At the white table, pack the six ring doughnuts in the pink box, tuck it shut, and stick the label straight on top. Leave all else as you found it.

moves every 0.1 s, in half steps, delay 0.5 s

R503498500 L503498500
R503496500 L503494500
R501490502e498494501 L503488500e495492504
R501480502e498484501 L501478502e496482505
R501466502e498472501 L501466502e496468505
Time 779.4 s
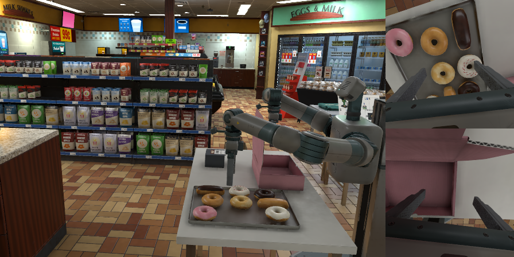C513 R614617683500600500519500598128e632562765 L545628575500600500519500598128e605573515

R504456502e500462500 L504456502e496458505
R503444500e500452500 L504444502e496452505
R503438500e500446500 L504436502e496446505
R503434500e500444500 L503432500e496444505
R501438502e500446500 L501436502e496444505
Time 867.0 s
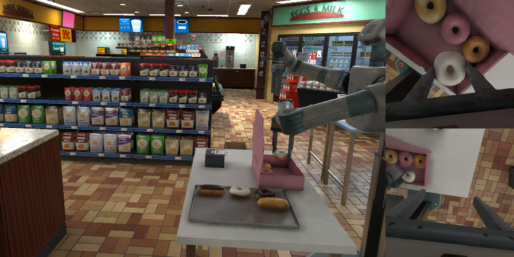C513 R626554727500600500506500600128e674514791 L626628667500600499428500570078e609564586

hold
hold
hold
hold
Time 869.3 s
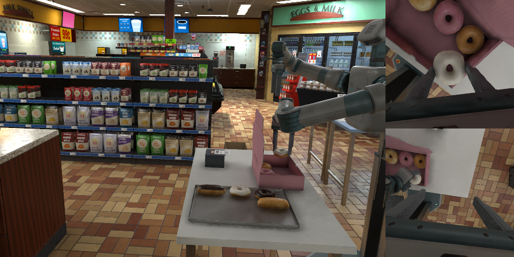C513 R626554727500600500506500600128e674514791 L627628672500600500428500569078e610564589

hold
hold
hold
hold
hold
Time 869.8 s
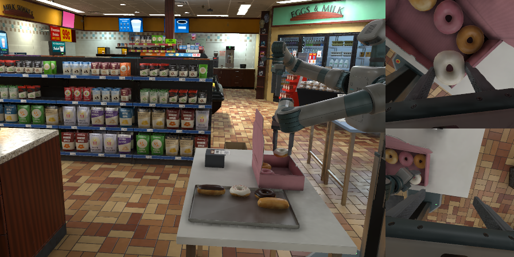C513 R626554727500600500506500600128e674514791 L627628672500600500428500569078e610564589

L503528498
L503562498
L504594495
L502604496
L502594496
L503574498e516536498
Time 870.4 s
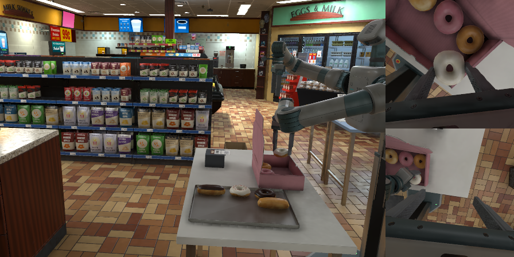C513 R626554727500600500506500600128e674514791 L627628672500600500428500569078e610564589

L502544499
L502520499501502502518
hold
hold
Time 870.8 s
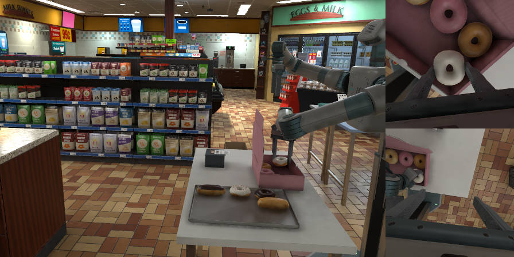C513 R626554727500600500506500600128e674514791 L627644671500600499428501569078e613574588

hold
hold
hold
hold
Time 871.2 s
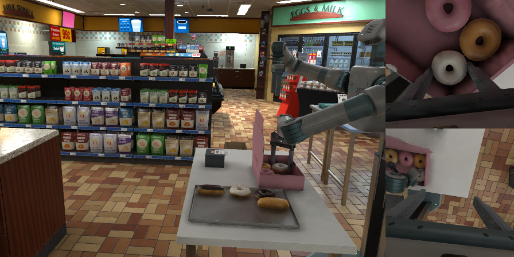C513 R626554727500600500506500600128e674514791 L627650672500600500428500570096e614576588

hold
hold
hold
hold
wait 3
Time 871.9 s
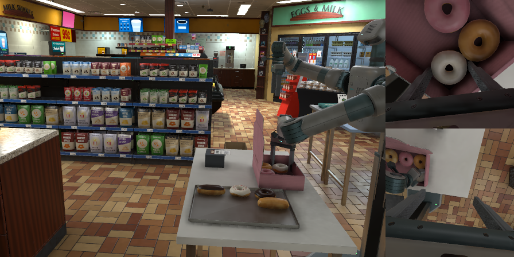C513 R626554727500600500506500600128e674514791 L627650671500600500428500570096e614576588

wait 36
L502470499
L502438499
L500398497
L500376493e474434499
L496380481500508500500e473430487
L491398464500518500500e474434472
L482432434500532500500e479448441
L473458408501546502503
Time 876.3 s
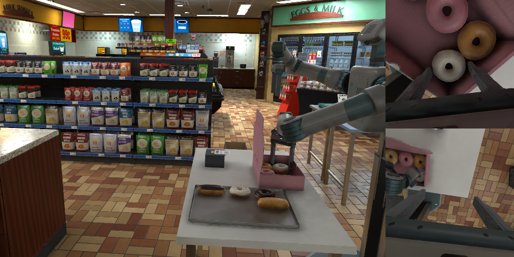C513 R626554727500600500506500600128e674514791 L627643672500600500428500570096e613572588

L464480383500558503500
L461494368500566503500
L456500359500572503500
L457502356501574504504
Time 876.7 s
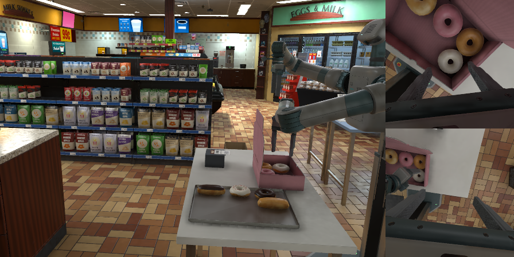C513 R626554727500600500506500600128e674514791 L626625667499600500434499575096e608562584

L457502356501574504500e527464347
L457502356499574506500
L456502354499574506500
L456504354498574504503
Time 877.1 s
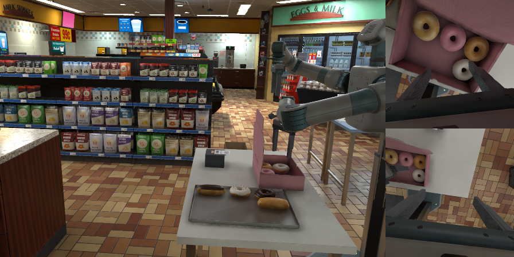C513 R626554727500600500506500600128e674514791 L619623647498600501464498593099e607557562

L455504357498574504500
L453506358498574504500
L449516369501574504500
L442526379501574504500e561484411
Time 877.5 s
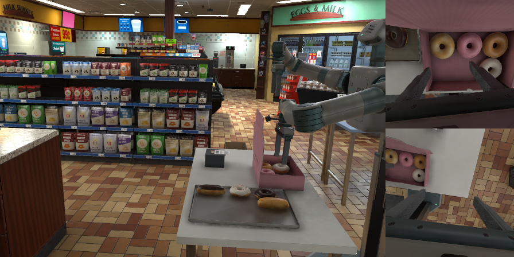C513 R626554727500600500506500600128e674514791 L611624624496600503506497600103e612551537

L432542396501572504500e549494435
L428552414499570506500e530500463
L431556436499560506500
L444550457499548506500
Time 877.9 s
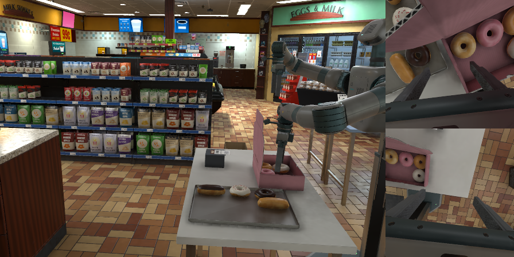C513 R626554727500600500506500600128e674514791 L603625601495600505546498589106e623547515

L465532476500530503500
hold
hold
hold
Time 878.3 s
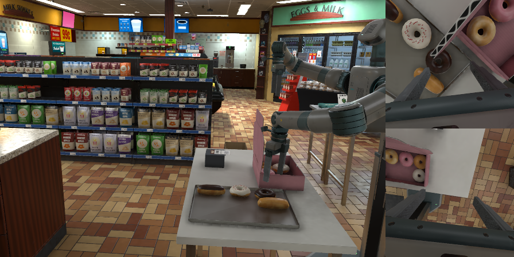C513 R626554726500600500506500600128e674514791 L591633586496600507577499564106e630547506

L502498499
hold
L499514498
L496542498
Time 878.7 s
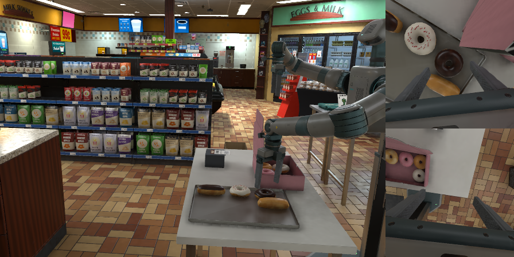C513 R626554726500600500506500600128e674514791 L587637583496600508584499554106e630548506

L495568496
L498580497
L499568498
L502542499
L502516499
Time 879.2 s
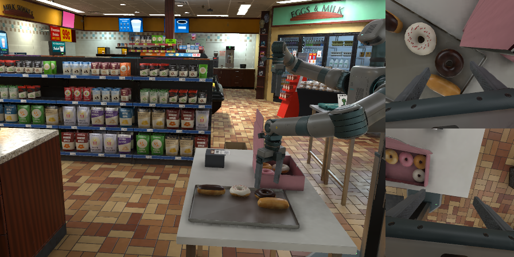C513 R626554727500600500506500600128e674514791 L586639583496600507584500554106e630549507

hold
hold
hold
L502498499501500502474
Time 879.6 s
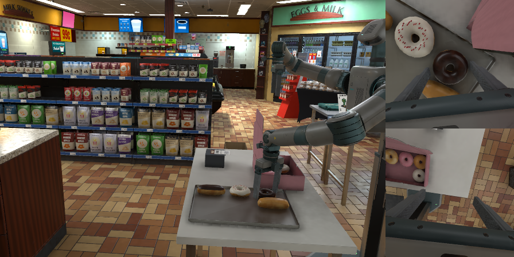C513 R626554727500600500506500600128e674514791 L586651583496600508584499554106e630555509

hold
hold
hold
hold
L502498499500500500497
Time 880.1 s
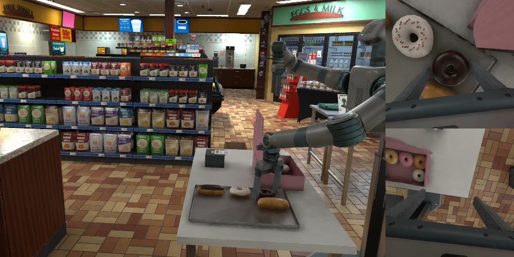C513 R626554727500600500506500600128e674514791 L586651583496600507584500554106e630556509

hold
hold
hold
hold
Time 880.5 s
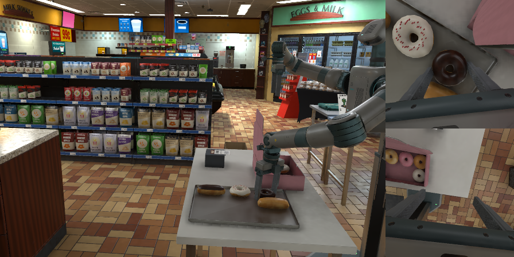C513 R626554727500600500506500600128e674514791 L586651583495600508584500554081e630556508

hold
L501498502498500501503
hold
hold
L501500502500500500497
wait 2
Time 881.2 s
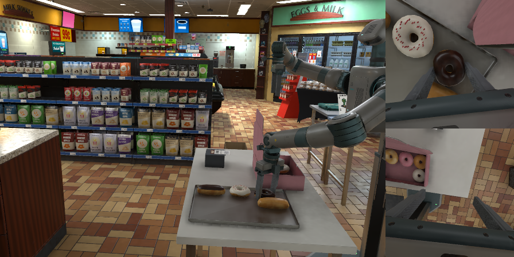C513 R626554727500600500506500600128e674514791 L586651583495600508584500554078e630556508

hold
hold
hold
hold
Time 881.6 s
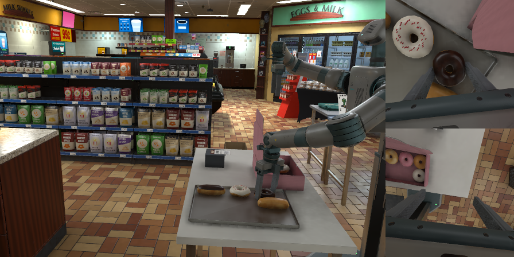C513 R626554727500600500506500600128e674514791 L586651583495600507584500554079e630556509

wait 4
L502468499
L502436499e497464492
L504402499e498446487
L512388503
L528396512500498500500
L548414525500496500500
L573440546499492498500
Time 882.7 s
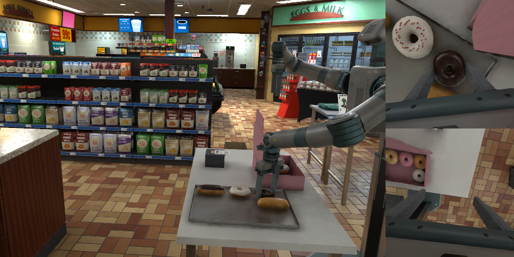C513 R626554727500600500506500600128e674514791 L585650583495600507584500554079e630554508

L590460568499488498500
L592478599500486497500e457506553
L584492622502486499500e441518582
L577500639502486499500e429524609
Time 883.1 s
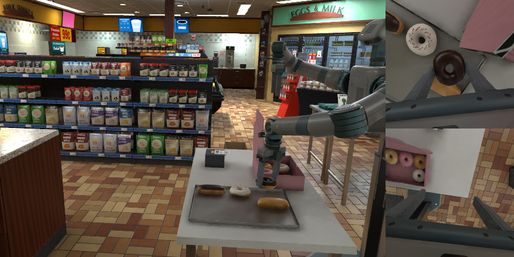C513 R626554727500600500506500600128e674514791 L588633584495600507584501554079e630545506

L573502647500484500500e425530629
L572502650500484500500e428530642
L571502651500484500500
L571504649502484499500
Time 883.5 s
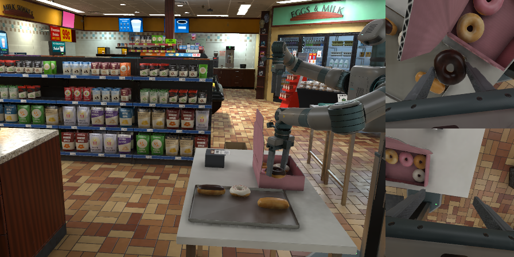C513 R626553726500600500506500600128e674514791 L601627596495600507580500560079e625545512

L568504644502486499500
L558502621502488499500
L547500595503490500500
L528500556
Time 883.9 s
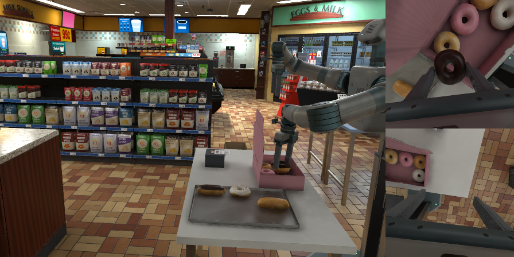C513 R626554727500600500506500600128e674514791 L613627620494600506575501566079e613550535

hold
L505498506
L502498499500500500500
hold
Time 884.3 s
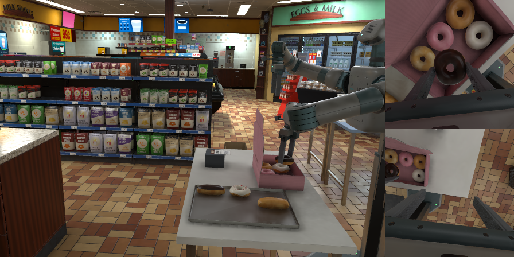C513 R626554727500600500506500600128e674514791 L623628642494600505569500572079e608556558

hold
hold
hold
L503498498
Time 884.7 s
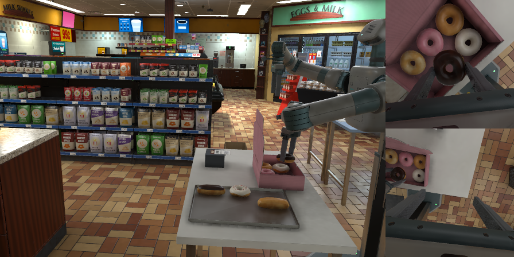C513 R626554727500600500506500600128e674514791 L626628647493600506568500574079e607557562

hold
hold
hold
hold
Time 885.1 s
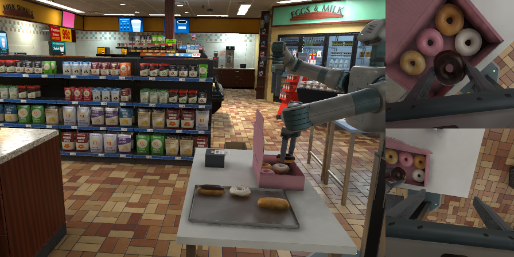C513 R626554727500600500506500600128e674514791 L626628648494600506568500573079e607557562

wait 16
L500528497
L502560496
L502594496e516554498
L502604496
L500594497
L503572498
L503544498
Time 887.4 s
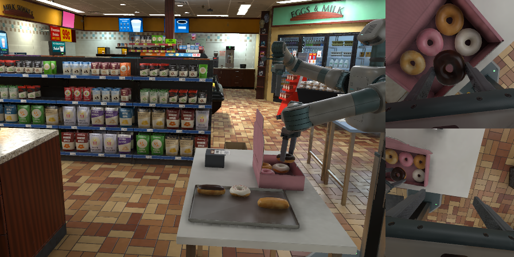C513 R626554727500600500506500600128e674514791 L626630648493600506568500573079e608559562

L503520498500500500517
hold
hold
L502498499
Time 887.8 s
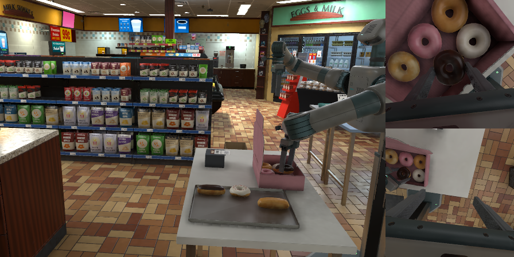C513 R626554727500600500506500600128e674514791 L626646647494600506568500574079e611568562

hold
hold
L502494499
L502468499
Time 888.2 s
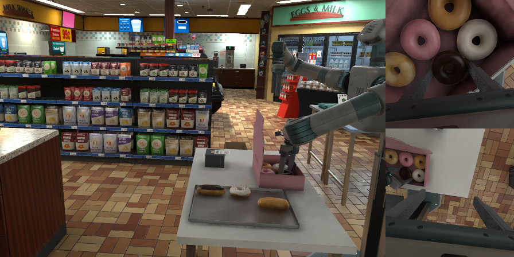C513 R626554727500600500506500600128e674514791 L626650647494600505568500573096e612570562

L502438499
L500400497
L501378494e475422493
L494380482500502500500
L488398464
L476430436499506498500
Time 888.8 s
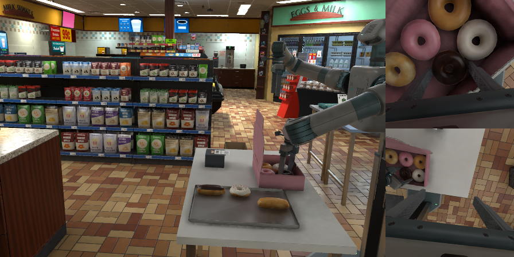C513 R626554727500600500506500600128e674514791 L626648647494600505568500573096e611568562

L463458408498506497503
L452482379495510496500
L441494362495510496505
L439500352495512496500
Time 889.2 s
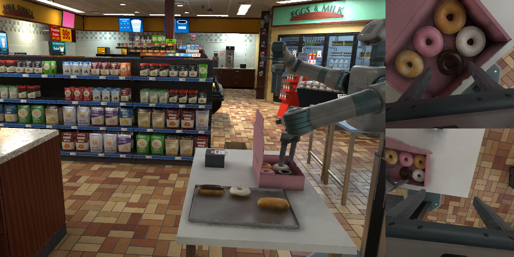C513 R626554727500600500506500600128e674514791 L625630646494600506568500573096e608556559

L436502348495512496500e556468360
L435502347496512498500
L435502347496512498503
L435504347495510496500
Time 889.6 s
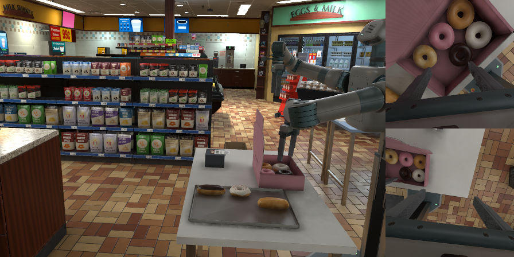C513 R626554727500600500506500600128e674514791 L619623631495600505571500570101e611550541

L432504349493512498500
L423508358493512498500
L411512372493514498503
L402518403493516498500e509494489
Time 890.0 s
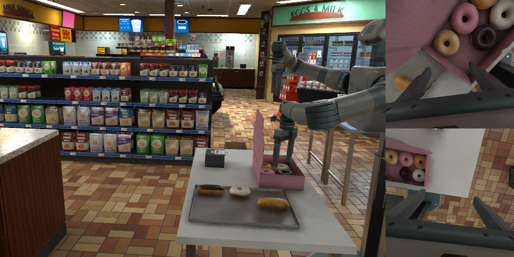C513 R626554727500600500506500600128e674514791 L608624607497600503576500565104e620545519

L396524439492516496500e483498520
L391532486492516496500e452504560
L387538528492516496500
L388540567493516498500
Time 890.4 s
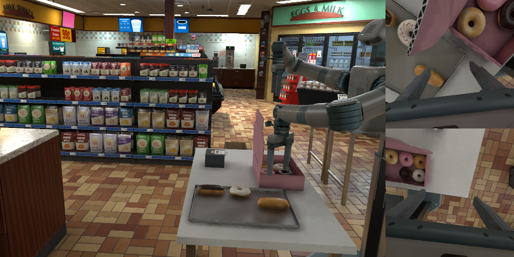C513 R626553726500600500506500600128e674514791 L596625583500600500580500560107e630543505

L398540591494514499500
L417534593496512501500
L440526581496508501500
L466516552
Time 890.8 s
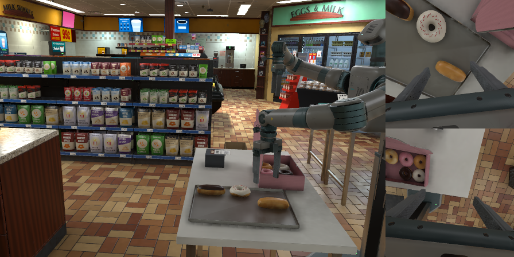C513 R626553726500600500506500600128e674514791 L578629574503600497585499553107e625543512

hold
hold
hold
hold
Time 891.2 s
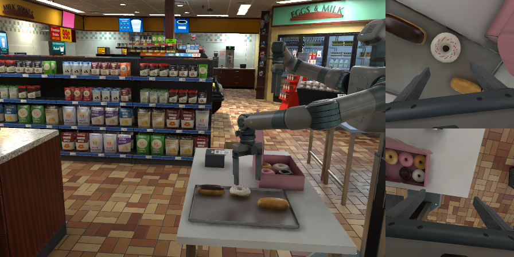C513 R626554727500600500506500600128e674514791 L562636587505600493589499546107e614548532

hold
L500528500
L500556500
L502578499
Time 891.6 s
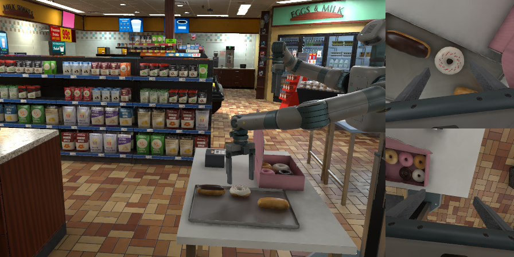C513 R626554727500600500506500600128e674514791 L559637591504600492589500545107e612549536

L502576499500502500500e500540524
L500554497
L502528499
hold
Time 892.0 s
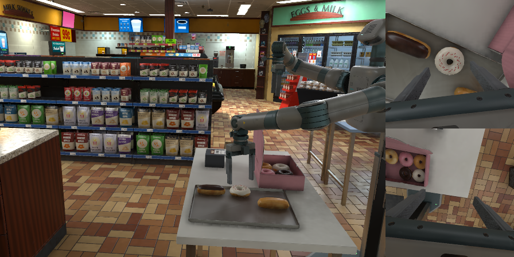C513 R626554727500600500506500600128e674514791 L559639592504600492589500545107e612551537

hold
hold
L503498498500500500473
hold
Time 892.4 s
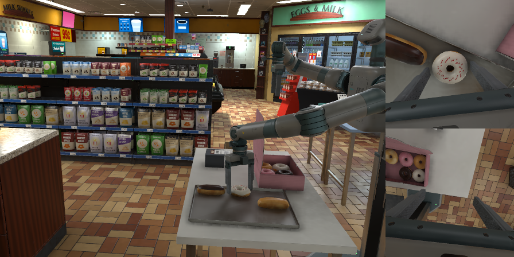C513 R626554727500600500506500600128e674514791 L558651592504600492590500544107e613556539

hold
L502498499
hold
hold
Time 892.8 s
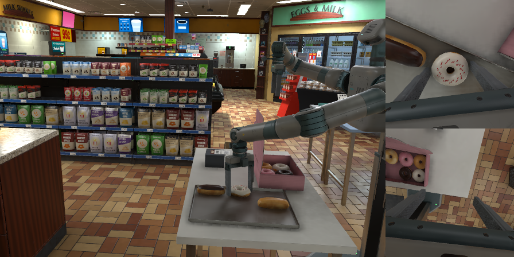C513 R626554727500600500506500600128e674514791 L558651592504600492590500544095e613556540

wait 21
L502470499
L503440498
L505406494
L512392486
L524400468500498500500e512442449
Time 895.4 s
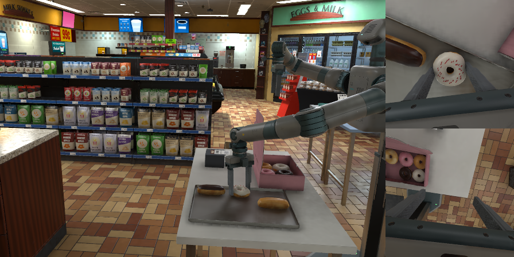C513 R626554727500600500506500600128e674514791 L558651592504600492590500544081e613556540

L538418447
L560446419500496500500
L578466396502494499500
L593478387502494499500
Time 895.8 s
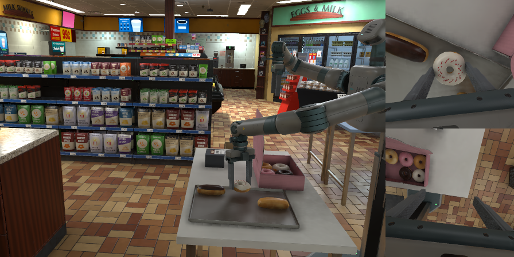C513 R626554727500600500506500600128e674514791 L559640591504600492590500544081e613550536

L600484393502494499500
L601486424499494498500e567486412
L599490462499494498500e551492438
L595494512499494498500e523494473
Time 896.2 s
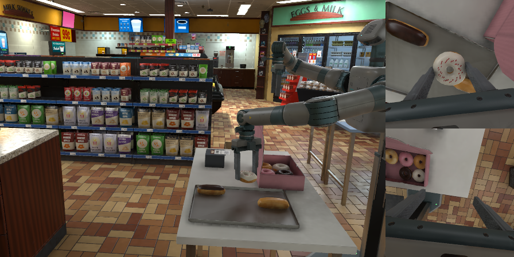C513 R626554727500600500506500600128e674514791 L567629580503600492589501546081e618543522

L594496555499494498500
L592498592500494497500
L589500618500494497500
L585502634500494497500
